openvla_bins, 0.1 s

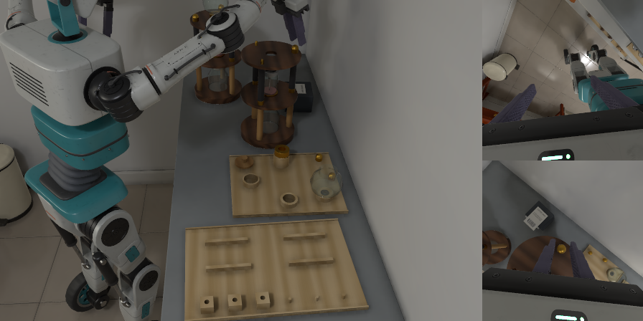R 184 -398 1471, 28 61 74, 56 53 -64, 34. L -500 -421 1537, -18 87 45, 75 42 -52, 128. Base. Camera 984, 0 -78 -63

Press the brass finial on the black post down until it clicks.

127 132 130 128 128 128 68 128 128 128 128 128 128 255 128 128 128
